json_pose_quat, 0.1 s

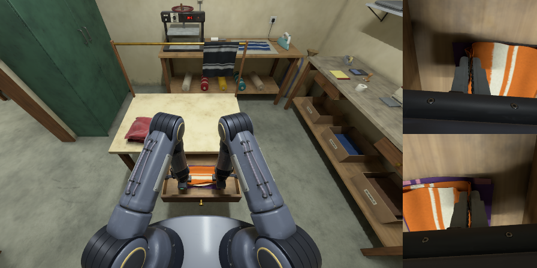R 409 -106 710, 9 0 -100, -100 0 -9, 4. L 402 101 710, 9 1 -100, 100 0 9, 4. Base. Head 0 50. Camera 51 0 1600, 64 0 -77, 0 -100 0
{"right": {"position": [0.409, -0.106, 0.710], "rotation": [0.031, -0.707, 0.706, -0.033], "gripper": 0.004}, "left": {"position": [0.402, 0.101, 0.710], "rotation": [0.029, 0.708, 0.705, 0.033], "gripper": 0.004}, "base": [0.000, 0.000, 0.000], "head": [0.000, 0.872]}

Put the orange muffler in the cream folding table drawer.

{"right": {"position": [0.408, -0.106, 0.711], "rotation": [0.025, -0.707, 0.706, -0.027], "gripper": 0.019}, "left": {"rotation": [0.022, 0.708, 0.706, 0.026], "gripper": 0.014}, "head": [0.002, 0.871]}
